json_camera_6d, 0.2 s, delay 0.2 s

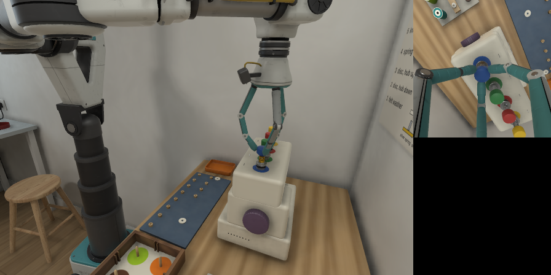R 134 24 521, -1 93 37, -12 -37 92, 23, tips 0 -17 199, 15 9 199, -17 8 199. Base. Camera 500, 1 -93 -36
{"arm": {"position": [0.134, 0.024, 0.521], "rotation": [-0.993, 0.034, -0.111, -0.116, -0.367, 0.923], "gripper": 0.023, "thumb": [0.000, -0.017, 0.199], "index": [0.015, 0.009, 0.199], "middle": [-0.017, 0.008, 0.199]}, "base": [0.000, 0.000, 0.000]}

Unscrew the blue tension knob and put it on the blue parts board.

{"arm": {"position": [0.134, 0.023, 0.521], "rotation": [-0.429, 0.330, -0.841, -0.903, -0.161, 0.398], "gripper": 0.008, "thumb": [0.000, -0.006, 0.195], "index": [0.000, -0.002, 0.193], "middle": [0.002, 0.001, 0.193]}, "base": [0.000, 0.000, 0.000]}
